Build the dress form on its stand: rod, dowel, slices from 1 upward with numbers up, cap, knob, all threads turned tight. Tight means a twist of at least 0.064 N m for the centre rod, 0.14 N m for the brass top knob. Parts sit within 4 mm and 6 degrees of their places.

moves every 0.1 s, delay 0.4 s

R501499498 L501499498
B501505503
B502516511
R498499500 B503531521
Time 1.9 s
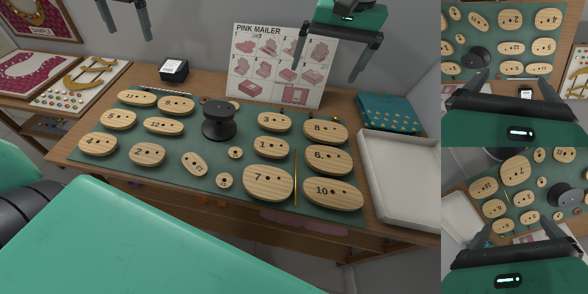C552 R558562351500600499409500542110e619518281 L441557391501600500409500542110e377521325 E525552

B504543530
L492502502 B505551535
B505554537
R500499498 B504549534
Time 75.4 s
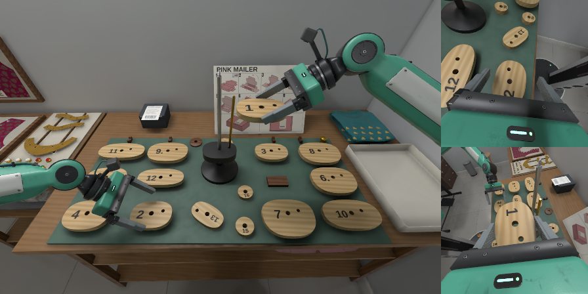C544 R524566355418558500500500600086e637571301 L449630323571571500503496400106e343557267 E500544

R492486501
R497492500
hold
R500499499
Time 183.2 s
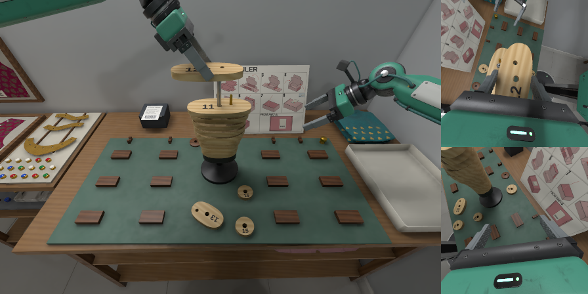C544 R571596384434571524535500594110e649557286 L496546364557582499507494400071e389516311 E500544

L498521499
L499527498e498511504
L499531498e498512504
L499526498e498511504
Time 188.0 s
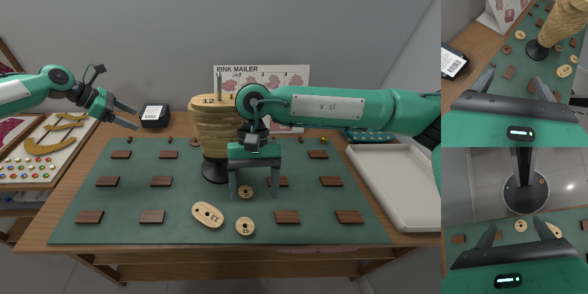C544 R520602311509586449400506494082e609553323 L431596384567571523536496407088e354550287 E500544

R480518498496482497500e453493509 Le501500502
R480520501495482497500e451491507
R481522504495482498500e452491504
R482524509494483499500e455499502
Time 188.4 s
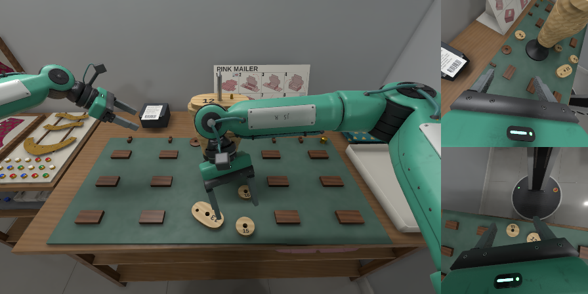C544 R510608307529582450407512466082e590554331 L431596384567571523537496407088e354550287 E500544

R482525513494483500500e456502500
R483527517494483500500e457509498
R484527521493483501500
R488522521494487501500
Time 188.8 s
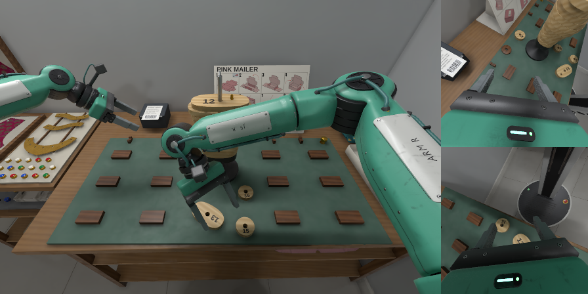C544 R501618309546576454421511440082e569550334 L431596384567571523536496407088e354550287 E500544

R493516517496491501500
R497510510498494501500
R499505505499497501500
hold
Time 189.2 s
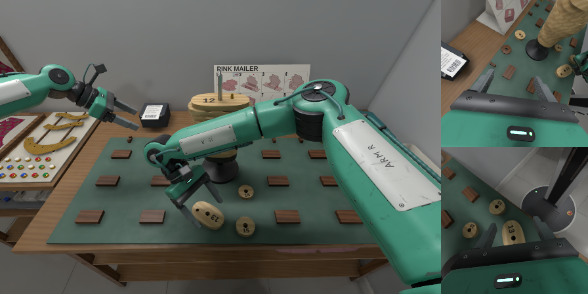C544 R494630317556571459438503421082e551554333 L431596384567571523537496407088e354550287 E500544

hold
hold
hold
hold
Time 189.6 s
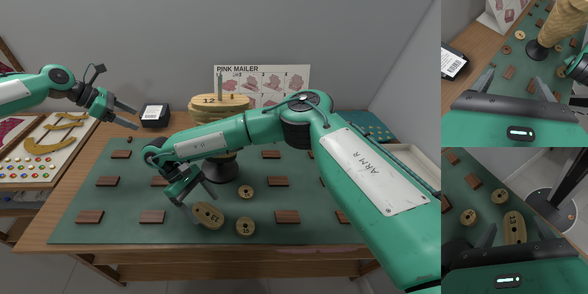C544 R492634322559571460444500417082e546559333 L431596384567571523536496407088e354550287 E500544

R502499499 L503498499
R503500499
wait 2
L501499499
hold
R501508501
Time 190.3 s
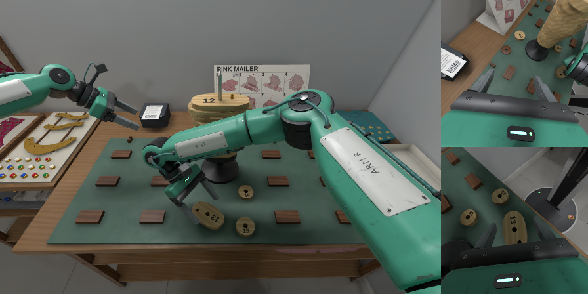C544 R492634322559571460444500417082e546559333 L432595384567571523536496407088e354550288 E500544

R501518503
R501523503
R501522501
R502514499
R501504499
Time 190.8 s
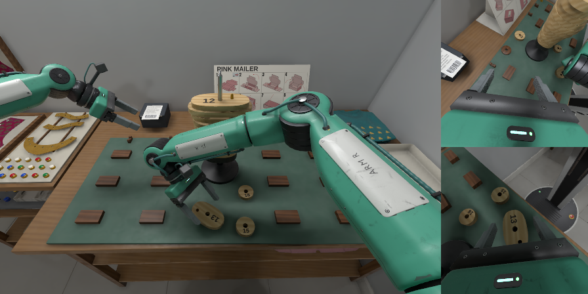C544 R493637322559571460444500417082e546561333 L432595384567571523536496407088e354550288 E500544

hold
hold
R501499499500500500460
R501499499500500500460
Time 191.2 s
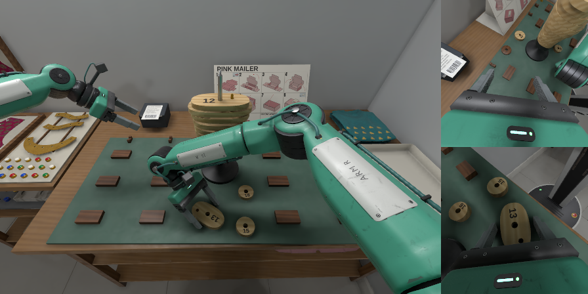C544 R493645323559571460444500417082e545566332 L432596384567571523536496407088e354550288 E500544

R501499499500500500460
R501500499500500500490
R501499499500500500490
R501499499500500500490
hold
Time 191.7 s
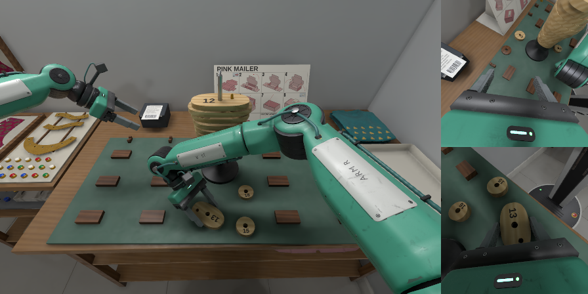C544 R493645323559571460444500417063e544566332 L432595384567571523536496407088e354550288 E500544

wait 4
R501489499e500490500 L512504506500502501493
R500479498 L523510514500505501500
R499476492500503501500 L534514519500509502500
R498475484500507500500 L539516522501512502500
R496467476500513500500 L543516523501513502500e540510544
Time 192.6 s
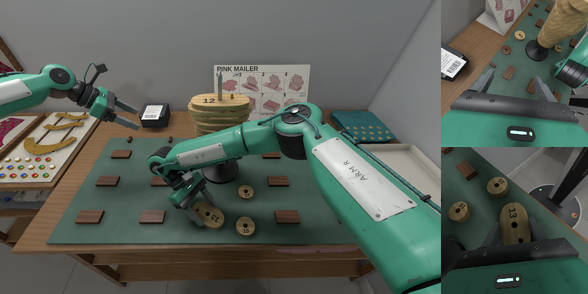C544 R493644323559570460444500417063e545567332 L432596384567571523536496407088e354550288 E500544

R494460471500517500500 L543516522500513502500e544510542
R495459472499518500500 L543515521501512502500e547509540
R496460476499519500500 L544516520501511502500
R497464480499519500500e519484501 L544518517501509503500
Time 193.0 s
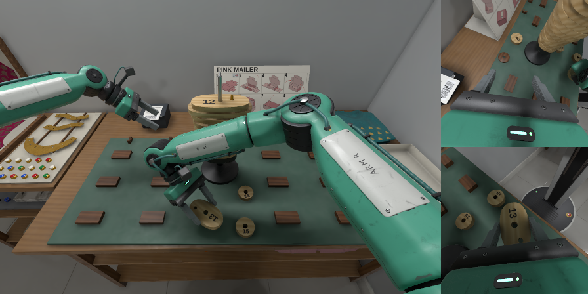C544 R491634318555571456438500422063e547561333 L447603394568573513522498402081e365552302 E500544

R498465484499519500500e520482500 L545520514501508503500
R499467488500519500500e522483499 L545520509501506503500
R500469491500519500500e525485498 L545521505500505504500
R501470494499519500500e526487498 L546521503500505504500
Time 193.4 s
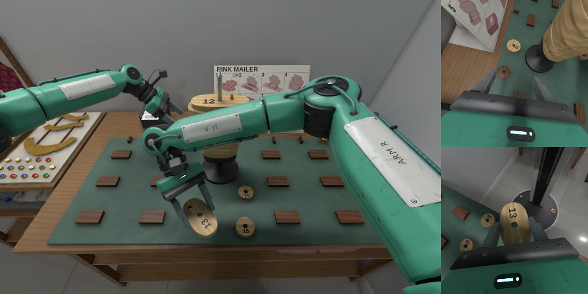C544 R489616307541571443419500442063e555553334 L466611403566575501503498400081e384556319 E500544

R503471497499518500500e527487497 L547522500500504503500
R504473500500518501500e528488496 L546523496500503503500
R504475502500519501500e528489495 L542522493501503503500
R505476505499519500500e530487493 L533517493501502503500
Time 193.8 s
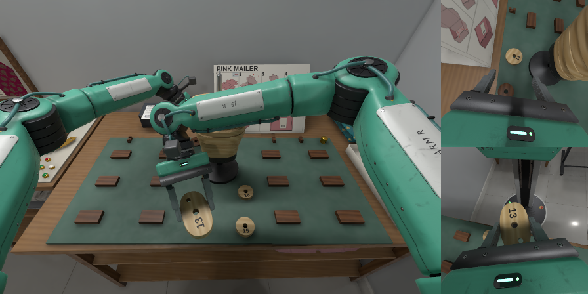C544 R488602303523571433406500467063e565543333 L486620408562578494493498400081e405561329 E500544

R506477507500518500500e529488492 L522512494500502502500
R507478510500518500500e528492492 L512506495500502501500
R508479512500518500500e528493491 L505502497
R508480515500518500500e529491489 L502500498
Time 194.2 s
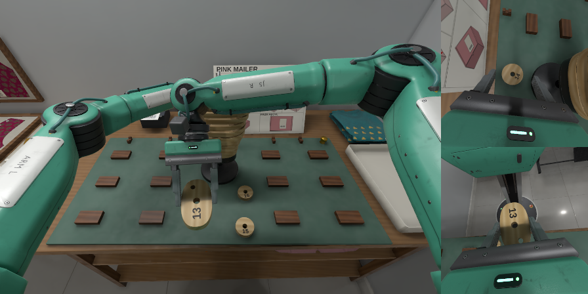C544 R489591304503571429400500495063e577538331 L505631406558581491488498401081e422566333 E500544

R509481516500518500500e527492489
R510482518499518500500e528494488
R511483520500518501500e526494487
R512483521500518500500
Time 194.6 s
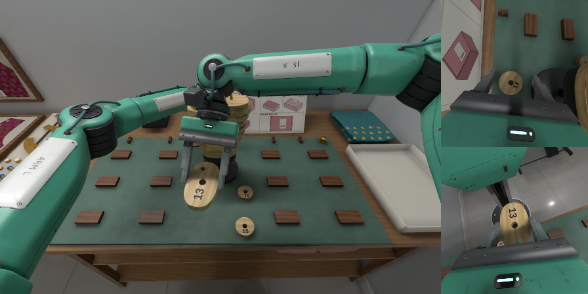C544 R492582309483571431403500523063e590532327 L509633405557582490486497401081e429568334 E500544

R513483522500518500500
R513484524500518500500
R513485525500518500500
R513485526500519500500e518493486
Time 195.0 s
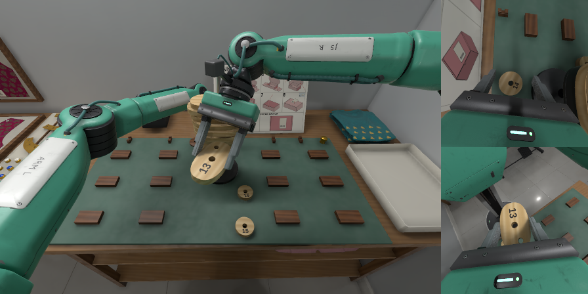C544 R497574318465570438413500549063e602528321 L510633405557582490486497401081e429568334 E500544

R513485526500519500500e517492486
R512484525500518500500e514493488
R511484525501518500500
R509484525501518500500
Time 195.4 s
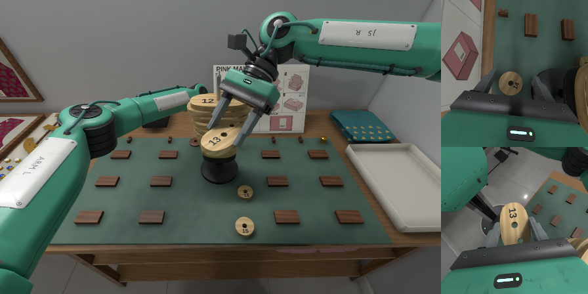C544 R503567329449570450430500572063e613526315 L509633405557582490486497401081e429568334 E500544

R508483525500518500500
R506482524500518500500
R504481523500519500500e502487491
R500481521500518500500e499485492
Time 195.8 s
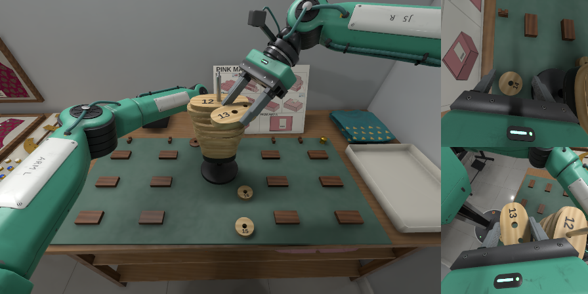C544 R508561341437570467454500589063e620522308 L509634405557582490486497401081e429568334 E500544

R497481519500517500500e496485494
R496484516500514500500
R496488511501510500500
R497493506501506500500
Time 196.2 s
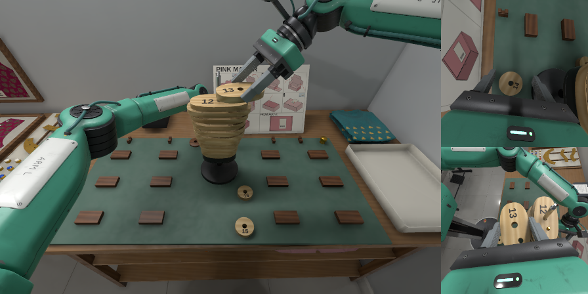C544 R511553353430570486480500598063e623518303 L509634405557582490486497401081e429568334 E500544

R498496502500503500500
hold
hold
hold
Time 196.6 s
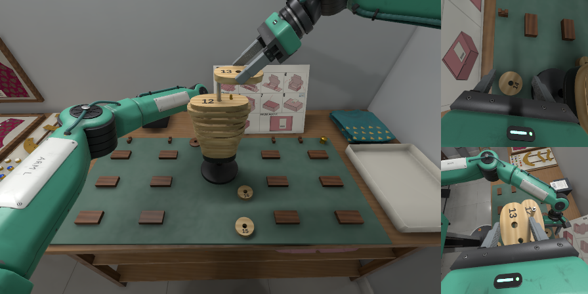C544 R510548359429570500499500600063e622512300 L509633405557582490486497401081e429568334 E500544

hold
hold
R498499498 L498499498
hold
R498499498
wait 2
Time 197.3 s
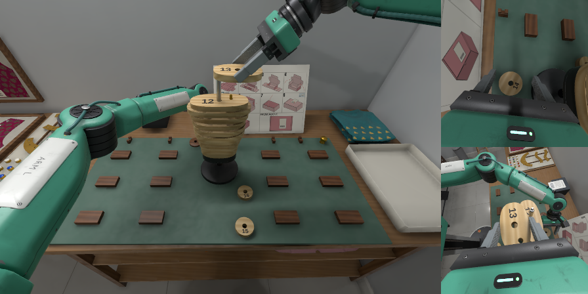C544 R510547360429570500501500600063e621511300 L509633405557582490486497401081e429568334 E500544

R491500509 L496509501
R482500520 L493520503
R476501527500501500500 L493525502
R477502526 L496521501
R485507516e480503515 L499511499
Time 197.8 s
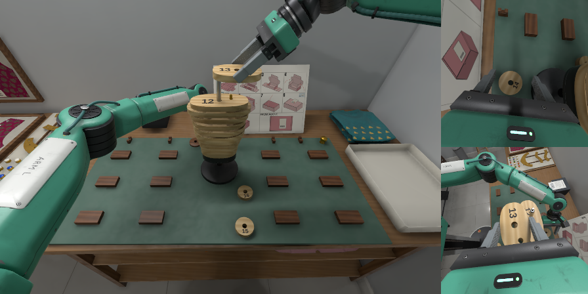C544 R509547360429570500501500600063e621511300 L509633405557582490486497401081e428568334 E500544

R494512506 L500502497500500501460
R499518500 L500498497500500501460
R500524499 L501498498500500500460
R500528500 L500499499501500500460
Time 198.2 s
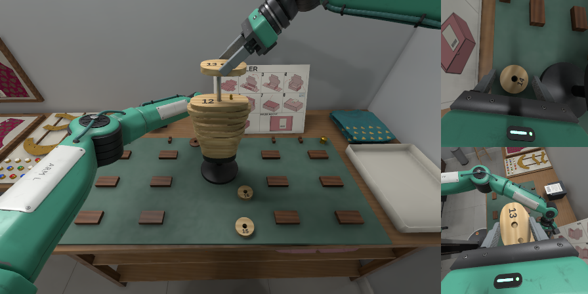C544 R501548370429571500501501600063e611512308 L507643406557582490486497401081e431574333 E500544

R499530499 L499499499501500500490
R499524499 L499499499500500500490
R500518498 L500499498500500500490
R500512499e498506504 L500499498
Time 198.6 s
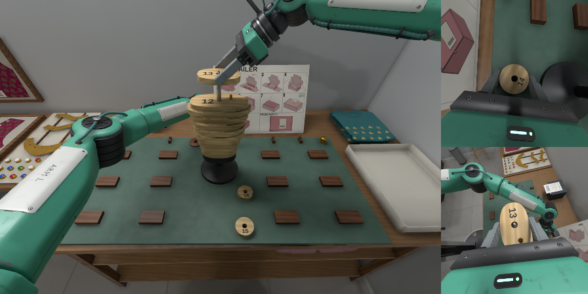C544 R499556372429570501501500600063e610515311 L507644406556582490486497401063e431575333 E500544

R500510499500500500517e497503503
R499505498e497503503
R499501498
hold
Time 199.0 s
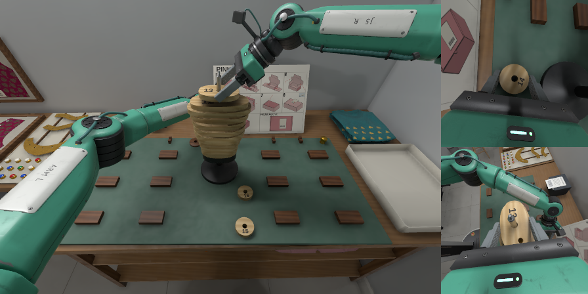C544 R499568372429570501501500600063e611520313 L507644406556582490486497401063e431575333 E500544

hold
hold
R501489497 L499488499
R505478493 L499475500e499485501
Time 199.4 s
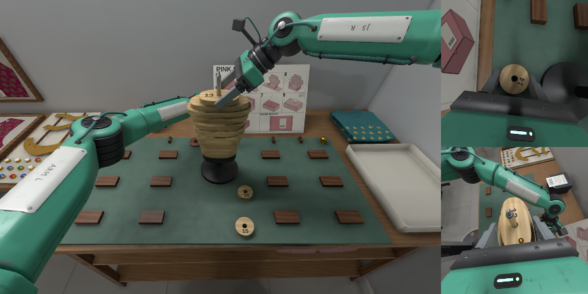C544 R499570372429570501501500600080e611520313 L507644406556582490486497401063e431575333 E500544

R515476482502501499500 L496465503500498500500
R525479470503503499500 L494459506500497500500
R528485461503505500500 L492454508500496500500
R528492457504505500500e535489462 L490450508499496500500
R525502456505505500500e531491461 L488450507499496500500
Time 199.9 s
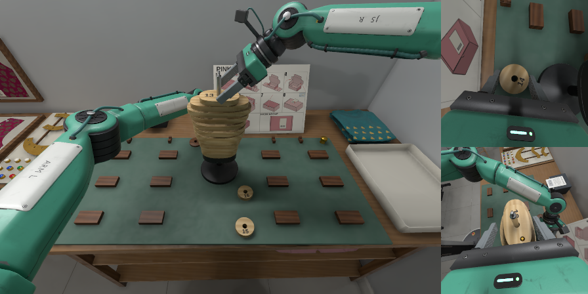C544 R501565370429570501502500600080e612518311 L507637407556582490487498401063e430571333 E500544

R521511456504506499500 L486449506500495500500e493474499
R516524459502506498500 L486449504500495500500e492472497
R512535464501504498500 L485448501500495500500e490472496
R507543470500502498500e508508496 L484451497500494500500e485474495
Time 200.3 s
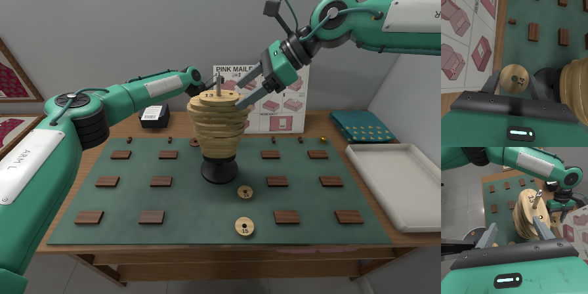C544 R513560354429570511509494599080e626512296 L503617411557582493493497400063e426561334 E500544

R503547476498502497494e505517508 L484451494499494499500e483474493
R500550480497501497500e503524517 L483452490499494499500
R499552481497500497500e501531522 L482453485500493500500
R497550481497499497500e500534524 L484455478500493500500
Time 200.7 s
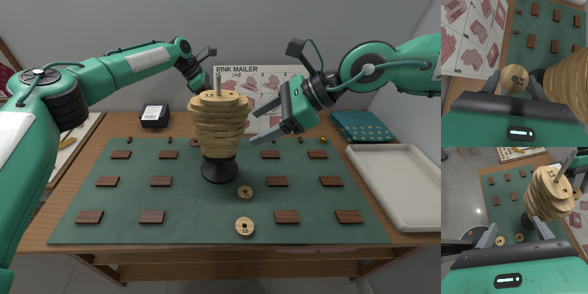C544 R520572337432571519516490598080e636509283 L497594413557582498501497400063e420548333 E500544

R497552481497499496500e500540525 L484456472499494500500
R497551482497500496500e498544524 L486461467499494500500
R496550482497500497500e495538522 L490465464500494500500
R496551481497500496500 L494468459500494500500
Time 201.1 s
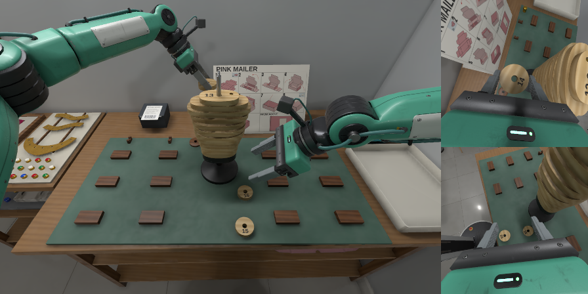C544 R520595328435574516517493598074e638519287 L490574407557582504511496401063e410535328 E500544

R497548481497500496500 L497472456499495500500
R498538485498501497500 L501476454499494500500
R499527489499501497500e493520511 L505479455499494500500
R499516493499501498500 L507485463499495500500
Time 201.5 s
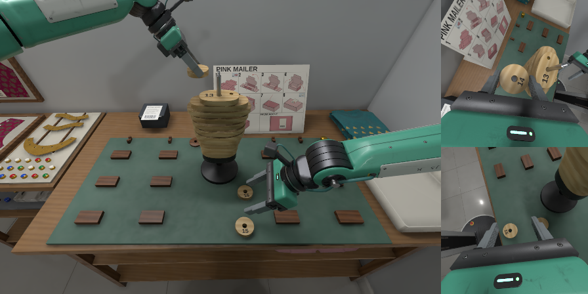C544 R519618320439578512516498599074e637536297 L485557393557582509521496402063e395523318 E500544

R500508497 L506490474499496500500
R500503499500500499500 L504495485
L503497492500499500500
hold
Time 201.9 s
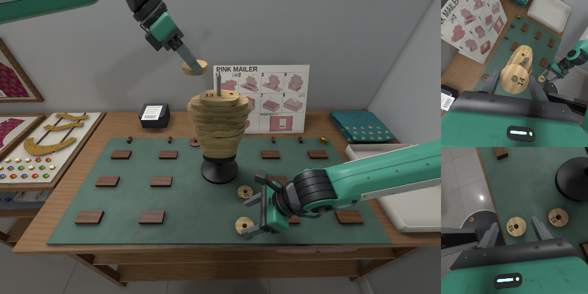C544 R518632314442581510517500599074e634549304 L486548376556582513529495405063e385514308 E500544

hold
hold
hold
hold
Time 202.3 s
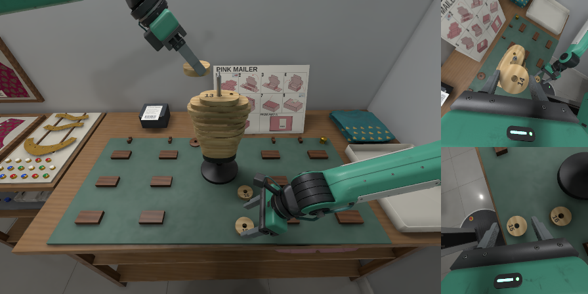C544 R518635314444582510518500598074e634550305 L488546368555582515533494406063e383511304 E500544

R501499499 L500499499
hold
R500500499
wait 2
R498507500 L512500504e513496507
R498515501 L524500508
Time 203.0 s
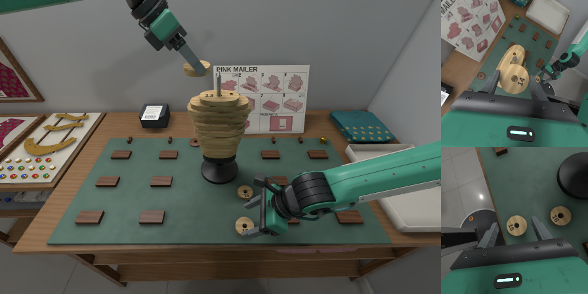C544 R519635314444582510518500598074e634550305 L488546368555582515533494406063e384511304 E500544

R499517501 L530501510
R499516500 L528502509500501500500
R499515499e497510504 L517508505
R499514499 L506514501
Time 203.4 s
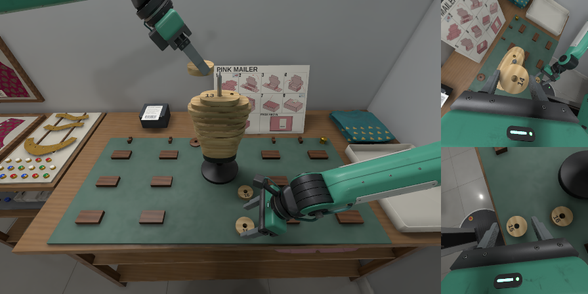C544 R518637314444582510517500598074e634551306 L492546370555582515533494406063e386510306 E500544

R499508499 L500519499
R499502499500500500460 L498523499
R500499500500501500460 L499527498e499510504
R500499499500500500460 L500527498
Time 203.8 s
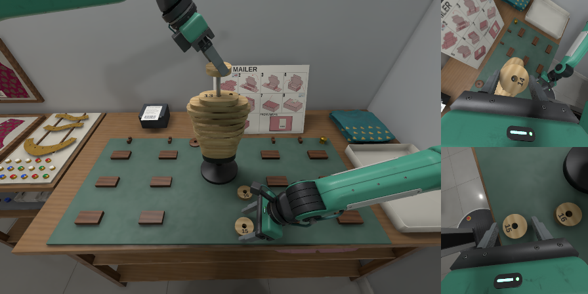C544 R517645314443582510517500598074e632558307 L501549373555582514532494406063e395510311 E500544

R500499499500500500490 L500520498
R500499499500500500490 L500513499500500500517
R500499499500500500490 L500506499
hold
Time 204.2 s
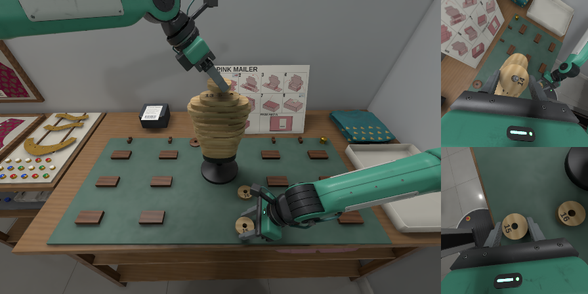C544 R518646315444582510518500598055e632559307 L501560373555582514532494406063e394513313 E500544

hold
R499500498
hold
hold
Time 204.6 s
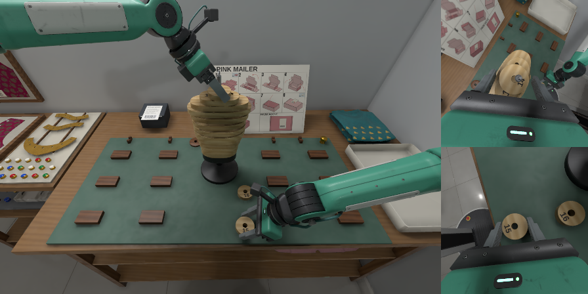C544 R518645315443582510518500598055e632559307 L501565373555582514532494406080e394516314 E500544

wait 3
R500488499 L497490499
R500477500e501479499 L492481500
R499471505e498472500 L478482503500502500500
R499467511e497466499 L464488507499504500500
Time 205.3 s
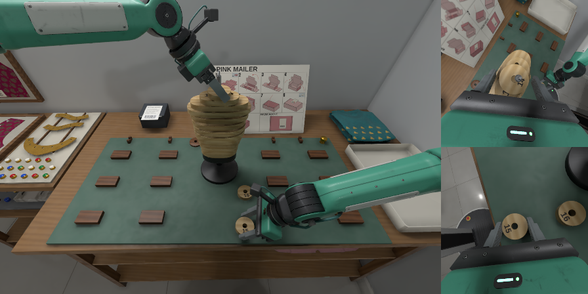C544 R518646314443582510518500598055e632559307 L501565373555582514532494406080e394516314 E500544

R498459515e498460496 L455494512497506500500
R498452517e497457493 L453499517496508500500
R499449517e498460490 L456507522496511500500
R499448515e502467487 L461516526496512501500
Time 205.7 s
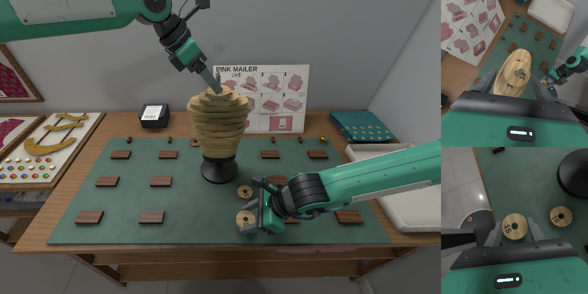C544 R518636317443582510518500598055e632552306 L494559375555582513530494405080e391515312 E500544

R499447514e503476487 L472527527496511501500
R499448513e503482488 L483536526497509500500
R499448513e502485490 L492543523499507500500
R498448512 L498546520500505500494
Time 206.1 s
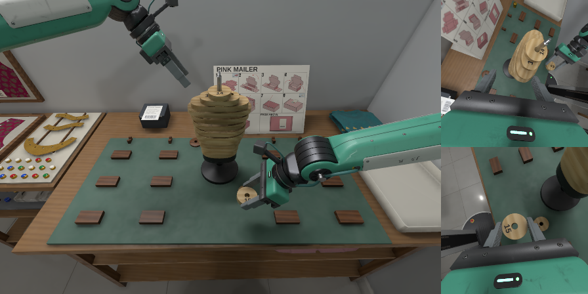C544 R518615324444582510518500598055e632534303 L475561384556583500517489402080e385523312 E500544

R497448514 L504548517501503500500
R497449516 L506550515503502499500e515527514
R496451520 L508549514504500499500e514524512
R495454525 L508549513504499499500e514526511
